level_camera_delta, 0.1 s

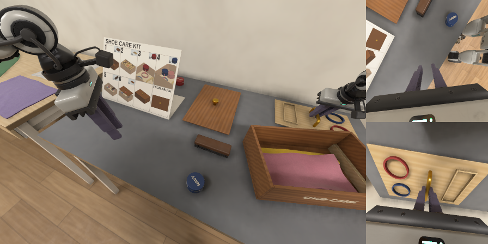R 608 443 474, 18 90 40, -91 1 41, 11. L -196 315 271, 17 98 4, 24 0 -97, 30. Base. Head 0 46. Camera 474, 0 72 69, 100 0 0

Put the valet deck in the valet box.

R500473500500500500489 L500500500 B500500500
